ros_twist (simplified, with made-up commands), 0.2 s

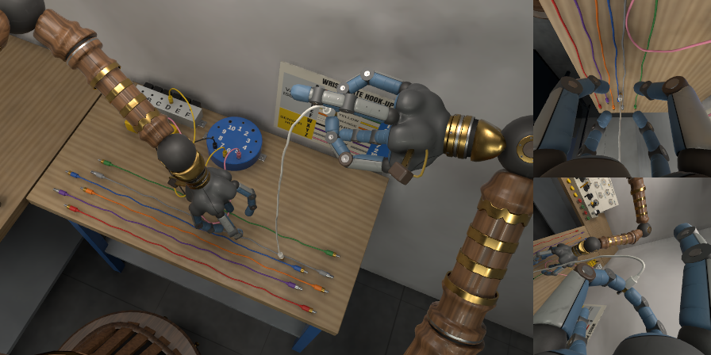R 617 -237 651, -20 92 -34, 85 34 40, 6, tips 0 -6 161, 116 0 177, 0 20 161, -116 0 177. L 551 -89 134, 10 -44 -89, 55 77 -31, 63, tips 0 41 179, 43 0 179, 0 -42 179, -43 0 178. Base. Camera 214 -379 1243, 39 23 -89, 59 -81 5

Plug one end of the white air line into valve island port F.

right_twist: {linear: {x: 0.001, y: -0.002, z: -0.001}, angular: {x: 0.00, y: 0.00, z: 0.00}}
right_gripper: {position: 0.000}
right_thumb: {thumb_x: 0.000, thumb_y: 0.000, thumb_z: 0.000}
right_index: {index_x: 0.000, index_y: 0.000, index_z: 0.000}
right_middle: {middle_x: 0.000, middle_y: 0.000, middle_z: 0.000}
right_ring: {ring_x: 0.000, ring_y: 0.000, ring_z: 0.000}
left_twist: {linear: {x: 0.020, y: -0.145, z: -0.128}, angular: {x: 0.02, y: -0.04, z: -0.01}}
left_gripper: {position: 0.046}
left_thumb: {thumb_x: 0.000, thumb_y: -0.021, thumb_z: 0.000}
left_index: {index_x: -0.012, index_y: 0.000, index_z: 0.000}
left_middle: {middle_x: 0.000, middle_y: 0.015, middle_z: 0.000}
left_ring: {ring_x: 0.028, ring_y: 0.000, ring_z: 0.001}
cmd_vel: {linear: {x: 0.000, y: 0.000}, angular: {z: 0.00}}
